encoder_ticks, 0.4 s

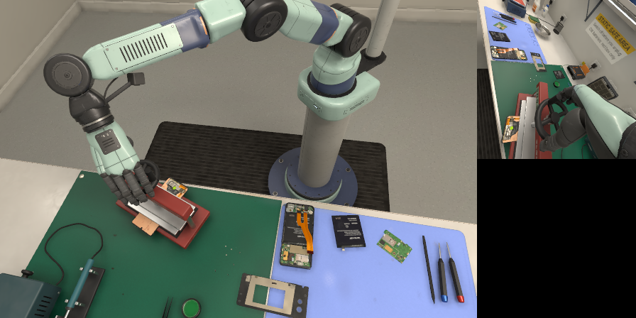R joints -5 57 -20 34 53 91 -90, 709 100 188, 0 -1 -100, 8 100 -1, 91, tips 16 -7 124, 21 98 126, 4 101 125, -13 102 122, -28 100 105. Camera 671 524 742, -24 -50 -83, -83 55 -9
1992,2691,1825,2431,2646,3089,1022,91,16,-7,124,21,98,126,4,101,125,-13,102,122,-28,100,105

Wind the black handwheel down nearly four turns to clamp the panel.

1979,2656,1817,2508,2651,3022,1051,73,16,12,126,20,91,127,4,96,126,-13,95,122,-28,95,107
